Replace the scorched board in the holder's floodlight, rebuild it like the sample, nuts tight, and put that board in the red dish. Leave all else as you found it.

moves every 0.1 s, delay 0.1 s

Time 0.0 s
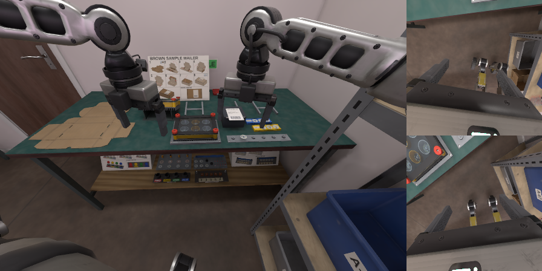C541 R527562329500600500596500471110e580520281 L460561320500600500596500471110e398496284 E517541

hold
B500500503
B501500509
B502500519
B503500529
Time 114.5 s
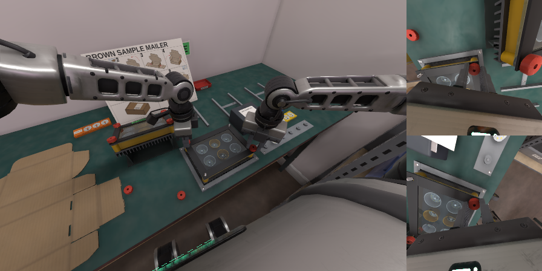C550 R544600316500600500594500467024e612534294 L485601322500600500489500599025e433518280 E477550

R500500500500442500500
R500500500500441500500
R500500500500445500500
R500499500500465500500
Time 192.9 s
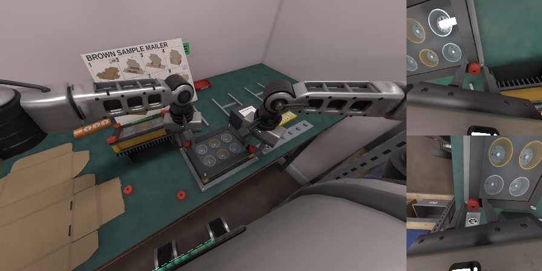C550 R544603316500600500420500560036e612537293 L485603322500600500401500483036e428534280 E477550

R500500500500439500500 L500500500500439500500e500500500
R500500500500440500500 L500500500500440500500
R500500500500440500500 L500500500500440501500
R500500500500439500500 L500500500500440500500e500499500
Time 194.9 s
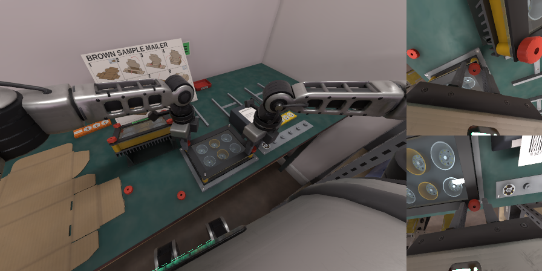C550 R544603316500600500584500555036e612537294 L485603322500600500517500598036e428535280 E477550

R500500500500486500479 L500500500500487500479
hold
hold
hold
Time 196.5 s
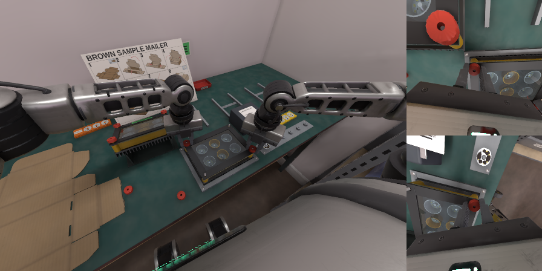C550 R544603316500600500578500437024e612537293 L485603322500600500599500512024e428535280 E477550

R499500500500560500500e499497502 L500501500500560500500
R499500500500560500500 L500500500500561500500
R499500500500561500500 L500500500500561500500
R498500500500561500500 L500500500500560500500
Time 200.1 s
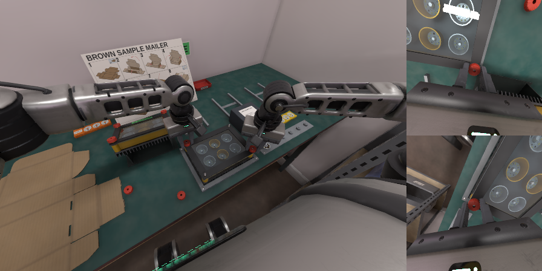C550 R544603316500600500406500533026e612538293 L485603322500600500411500454026e428535280 E477550

R499500500500561500500 L500500500500561500500e500499500
R499500500500557500500 L500500500500557500500
R499500501500537500500 L500500500500537500500
R500500501500515500500 L500500500500514500500
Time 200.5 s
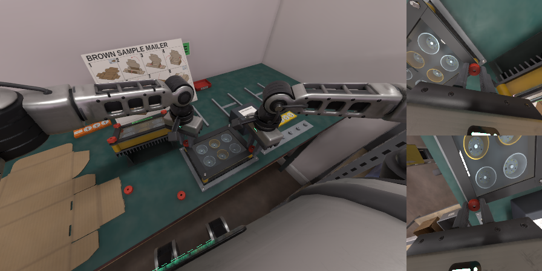C550 R544603315500600500470500595025e612538293 L485603322500600500410500544025e428535280 E477550

R500500501
hold
R500500501501502500512 L500500500500502500512
hold
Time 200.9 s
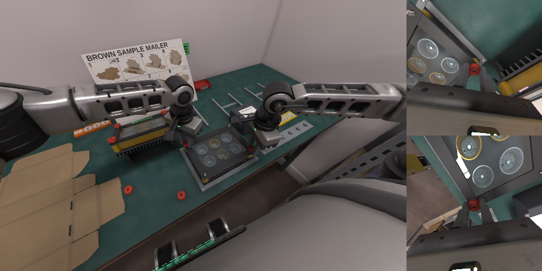C550 R544603315500600500475500597024e612538293 L485603322500600500412500548025e428535280 E477550

R500500500500501500500
hold
R500500500500499500500 L500499500500499500500
R500497500500492500500 L500495500500493500500
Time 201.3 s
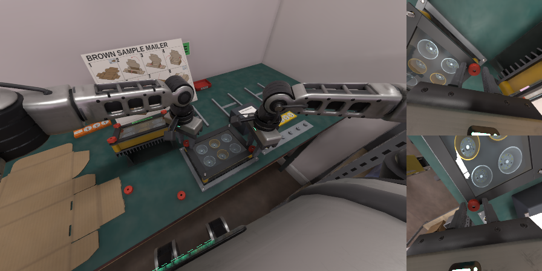C550 R544603316500600500476500597036e612538293 L485603322500600500413500549037e428535280 E477550

R500493500500482500500 L500491500500485500500
R500488500500467500500 L500487500500473500500e500490501
R499485499500454500500e501495500 L495486496500463500500
R492486495500446500500e496496506 L474490478500456500500
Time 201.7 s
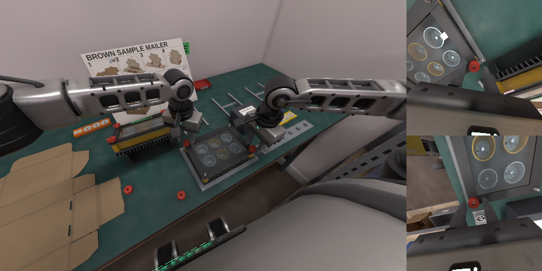C550 R544599316500600500443500582036e612537293 L485598322500600500402500521037e427532280 E477550

R483490490500443500500 L451495461500453500503
R475495485500442500500 L445499456500452500500
R471498484500442500500 L450500459500452500500
R470500483500442500500 L454501461499452500500
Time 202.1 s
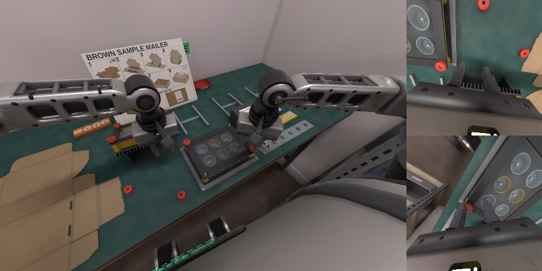C550 R536595311500600500401500512036e609538298 L466596306500600501411500454040e408529271 E477550

R470500482500442500500 L455501463499452500500
R470500482500442500500e470509525 L456501464499452500500e461497460
R470500482500442500503 L459503466499452500500e466497457
R469500482500442500500 L468510473499452500500e477503466
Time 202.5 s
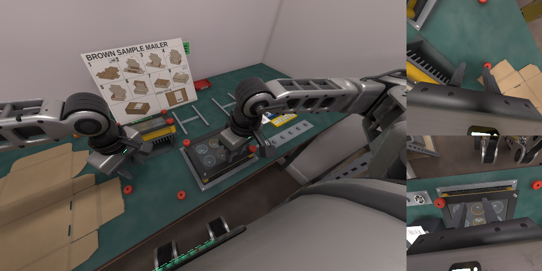C550 R523596303500600500427500432038e597544308 L447597291500600501463501407040e390528254 E477550

R469501482500442500500 L478518481499453500500
R470501483499442500500 L488522491499456500500
R470500482499443500500 L496523497500461500500
R470500482500443500500e457501514 L499519500500472500500
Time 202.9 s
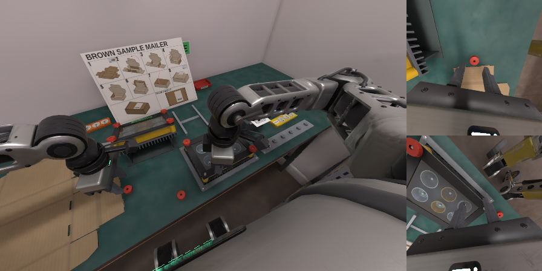C550 R511595296500600500494500400039e580547318 L439602284500600500522500402040e382531243 E477550

R470500482500442501500e457498511 L500511500500484500500
R469500482500442501500 L500505500500493500500
R469500482499442500500
R470500482500442500500
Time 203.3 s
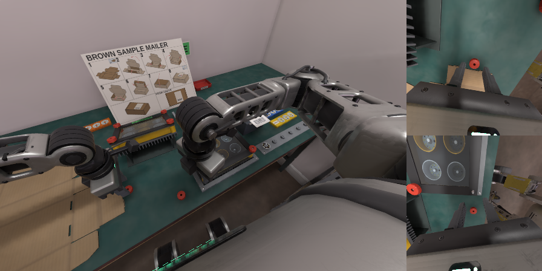C550 R497596288500600500579500438039e561547323 L439609284500600500549500413040e383535243 E477550

R471501483500444501500
R475505486500452500500
R481511489500463500500
R489520493500478500500
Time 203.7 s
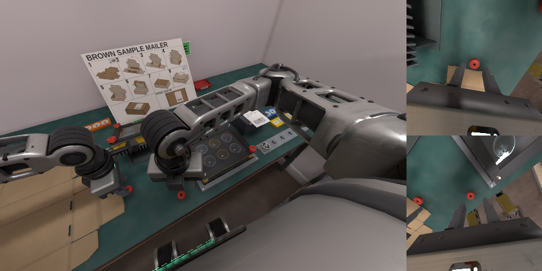C550 R485598281501600500599499510039e544546324 L439609284500600500549500413040e383535243 E477550

R495526497499491500500
R499524499499497501500
R500518500
R500510500
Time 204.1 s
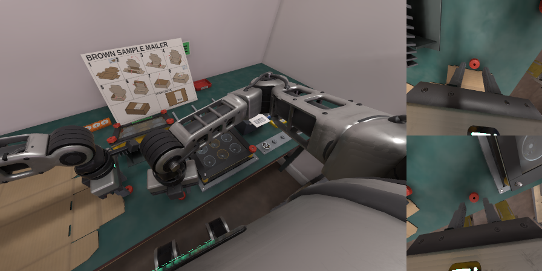C550 R483606279501600500597500524039e541551322 L439609284500600500549500413040e383535243 E477550

hold
hold
hold
R500503500 L500503500
R500507500 L500507499
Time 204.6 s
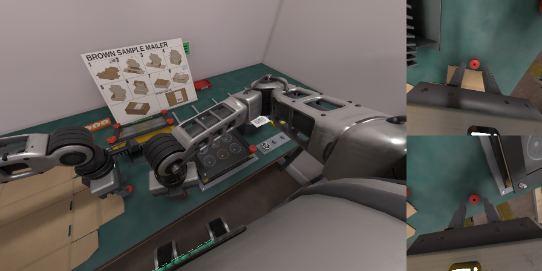C550 R483609279500600500597500524039e541552322 L439609284500600500549500413040e383535243 E477550

R500512500 L500513499
R500515500 L500516500
R500514500 L500514500
R500510500 L500510500
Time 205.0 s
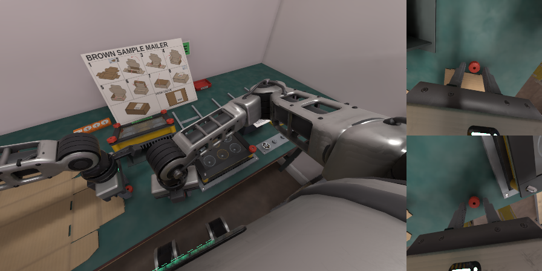C550 R483614279500600499597500524039e542554321 L439614284500600500549500413040e383537244 E477550

R500505500 L500505500
hold
hold
R500500500500500500480 L500500500500500500480
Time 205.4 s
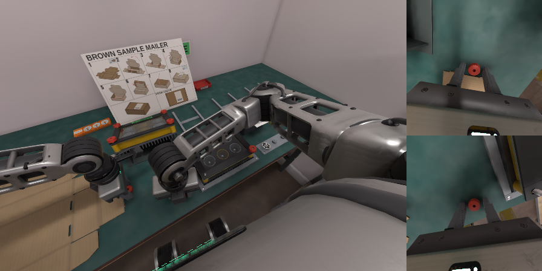C550 R483616280500600499597500524039e542556321 L439616284500600500549500413040e383539244 E477550

hold
hold
hold
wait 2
R500494500500499500500 L500496500
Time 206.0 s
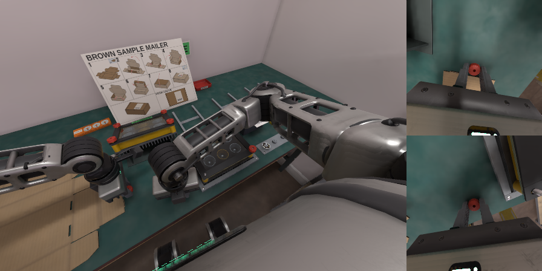C550 R483616280500600499597500524025e542556321 L439616284500600500549500413025e383539244 E477550

R500487500500498500500 L500491500
R500477500500496500500 L500484500
R500469501500494500500 L500478500
R502466503500493499500 L500474500
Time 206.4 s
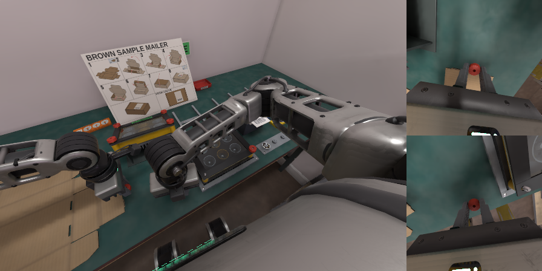C550 R483609280500600500596500529025e542553322 L439611284500600500549500413025e383537243 E477550

R506467507500493499500 L500474500e499485499
R513476518500493500500 L502474500499498500500e500484502
R520486530500492500500 L507476501500494500500
R527494540500492500500 L517483503500484500500
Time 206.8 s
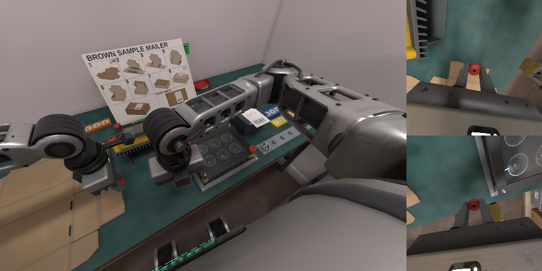C550 R486598283500600500593500537025e545544324 L439602284500600500550500413025e382531243 E477550

R531498546500493500500 L529489504500474500500
R533500548500493500500 L540495505499464500500
R532500548501493500500 L547498506500458500500
R532500548501492499500 L549500506500455500500e534503539
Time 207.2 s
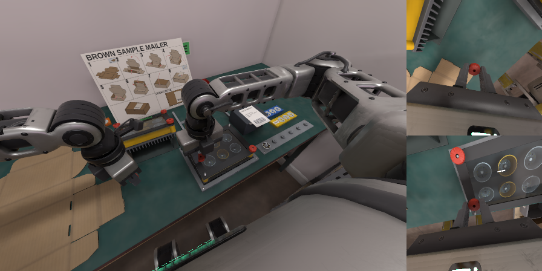C550 R500596305500600499587501549025e567540323 L453596286500600499582500443025e388530252 E477550

R533500548500492499500 L549500506500454500500e536501536
R533500548500493500500 L549500506500453499500
R532500548501493500500 L550500506500453499500
R532500547501492500500 L550500506501454499500
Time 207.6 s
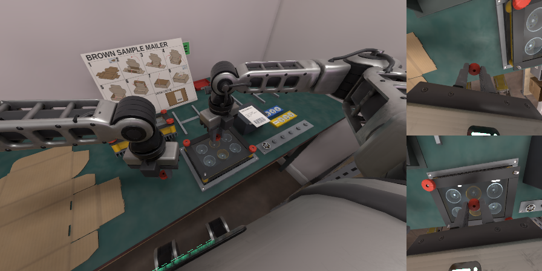C550 R514596325500600499582500558025e584537317 L475596288500600499600500508025e404531268 E477550

R531501545500492500500 L549500507501454500500
R525504537500493500500 L546502506500454500500
R518506527501493500500 L541503505500454499500
R509507515501494499500 L529505504501459499500e526503508
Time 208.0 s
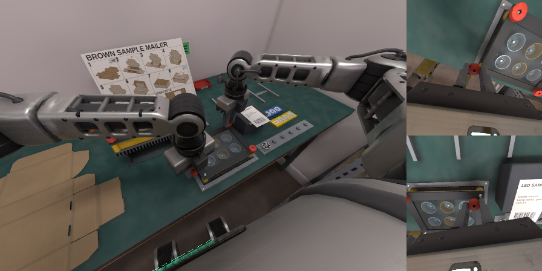C550 R526597343500600499575501566025e591537313 L495596291500600499573501569025e422534278 E477550

R503506505 L517507502501466500500
R500503501500499500500 L507506501500478500500
R500501500 L502503500500489499500
L500501500500496499500
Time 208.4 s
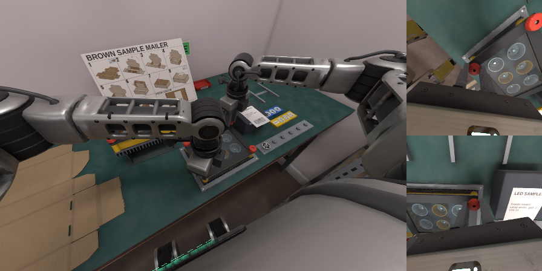C550 R527599346500600500572500570025e591537313 L502599292500600500539500592025e431536280 E477550

L500500500500499500500
hold
hold
L500501500
R499501500 L500502500
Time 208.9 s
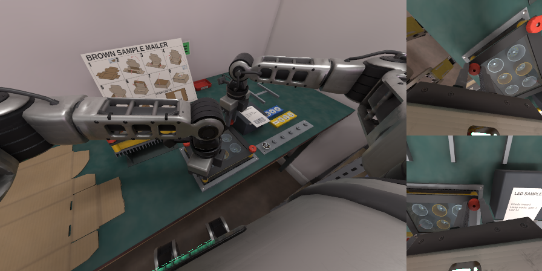C550 R527599345500600500572500570025e591537313 L502599292500600500536500593025e431537280 E477550

R499504500 L500504500
R499506500 L500506500
R500506500 L500506500
R500505500 L500505500
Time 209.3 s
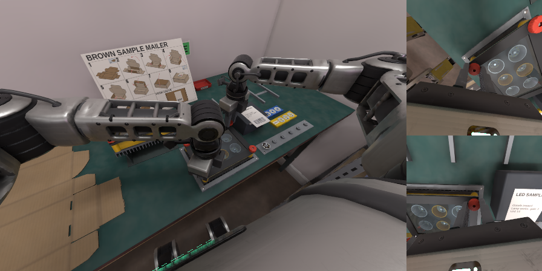C550 R527600346500600500572500570025e591538313 L502600292500600500536500593025e431538280 E477550

R500504500 L500503500
hold
hold
R500500500500524500500 L500501500500524500500
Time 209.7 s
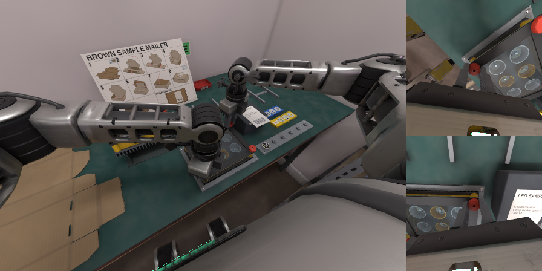C550 R527602346500600500572500570025e591538313 L502602292500600500536500593025e431538280 E477550

R500500500500549500500e500499500 L500501500500549500500
R500500500500560500500 L500501500500560500500
R500500500500560500500 L500501500500561500500
R500500500500560500500 L500501500500560500500e502494501
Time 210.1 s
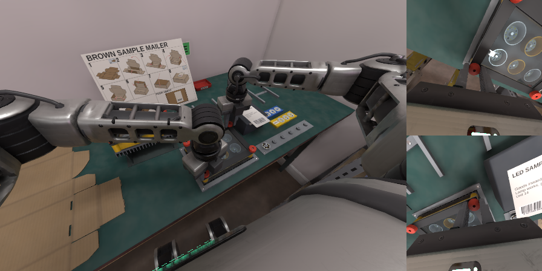C550 R527602345500600500598500519025e591538313 L502602292500600500581500559025e431537280 E477550

R500500500500560500500 L500501500500560500500
R500500500500560500500 L501501500500561500500
R500500500500561500500e498500501 L501501500500561500500
R500500500500561500500 L501501500500560500500
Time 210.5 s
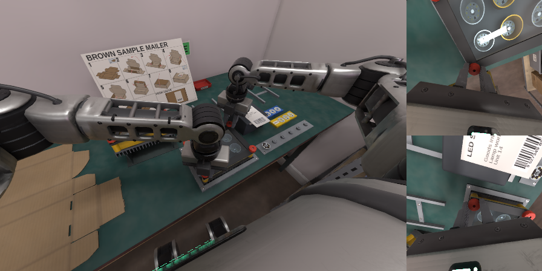C550 R527602345500600500577500436025e591540313 L502602292500600500596500474025e432535281 E477550

R500500500500560500500 L501501500500560500500
R500500500500560500500 L501501500500561500500e502494501
R500500500500560500500e500500500 L501501500500561500500
R500500500500561500500 L501501500500560500500
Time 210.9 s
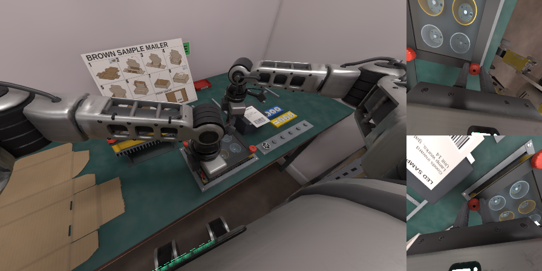C550 R527602346500600500498500400025e592540313 L502602292500600500540500408025e432533281 E477550

R500500500500561500500 L501501500500560500500
R500500500500560500500 L501501500500561500500
R500500500500560500500 L501501500500561500500
R500500500500561500500e500501500 L501501500500560500500
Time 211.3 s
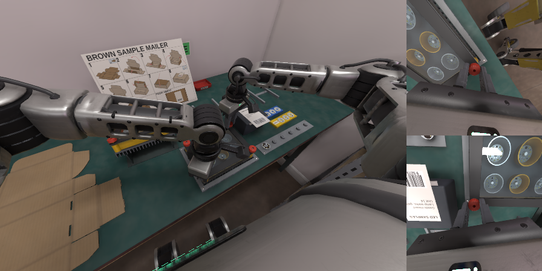C550 R527602346500600500421500439025e591541313 L502602292499600500453500412025e432532281 E477550

R500500500500561500500 L501500500500560500500
R500500500500560500500 L501501500500561500500
R500500500500560500500 L501501500500561500500e501495501
R500500500500560500500e500500500 L501501500500560500500
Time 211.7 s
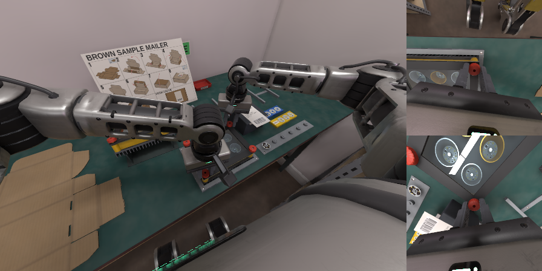C550 R527602346500600500403500524025e591542313 L502602292500600500402500481025e432532281 E477550

R500500500500561500500 L501501500500560500500
R500500500500561500500 L501501500500561500500
R500500500500556500500 L501501500500557500500
R500500500500535500500 L500501500500535500500
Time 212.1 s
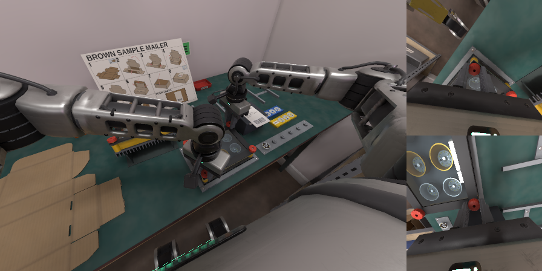C550 R527602346500600500458500591025e591542313 L502602292500600500424500565025e432531281 E477550

R500500500500513500500 L500500500500513500500
hold
hold
R500500500500476500511 L500501500500475500511
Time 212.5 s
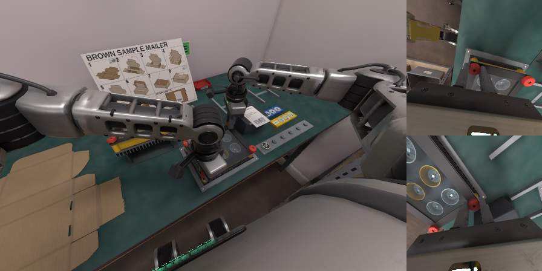C550 R527602346500600500489500599025e591543313 L502602292500600500448500586025e432531281 E477550

R500500500500451500500 L500501500500450500500e501499501
R500501500500441500500e500495501 L500500500500440500500
R500501500500440500500 L500499500500439500500
R500500500500440501500 L500500500500439500500
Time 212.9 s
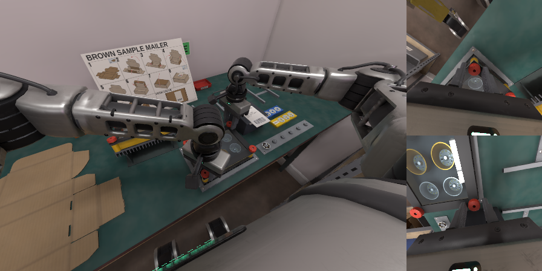C550 R527602345501600500437500577036e591542313 L502602292500600500410500543036e432530281 E477550

R500500500500440501500 L500500500500440500500
R500500500500440500500 L500500500500440500500
R500500500500440500500 L500500500500439500500e500501500
R500500500500440500500 L500500500500439500500
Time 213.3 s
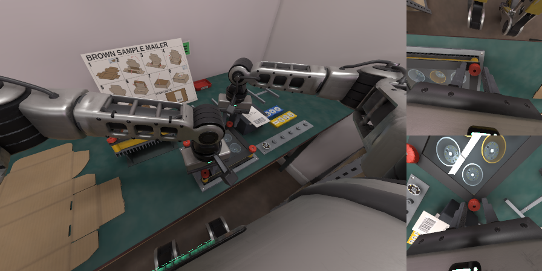C550 R527602346500600500400500500036e591541313 L502602292500600500410500457036e432532281 E477550

R500500500500440500500 L500500500500439500500
R500500500500440500500e500495501 L500500500500440500500e500501500
R500500500500440500500 L500500500500440500500
R500499500500440501500 L500500500500439500500
